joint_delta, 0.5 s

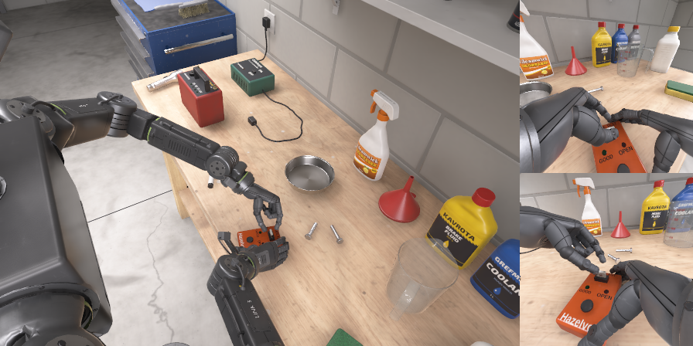R joints 44 25 -95 102 -15 -58 142, 452 62 21, 23 67 -71, 95 -30 2, 81, tips 14 -24 96, 18 100 98, 3 100 100, -11 99 97, -24 95 80. L joints 46 49 -76 99 76 -24 35, 485 71 67, -21 -63 -75, -95 31 0, 9, tips 13 -24 105, 13 -54 105, 5 -37 63, -8 -34 55, -18 -33 50. Torso joints 849. Camera 203 -371 794, 35 61 -71, 87 -49 0

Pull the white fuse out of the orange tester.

R494495500484492510505500t499511504i500495502m500496500r500499500l500497502 L497495498491505505490501t500500500i500500500m500500500r500499500l500500500
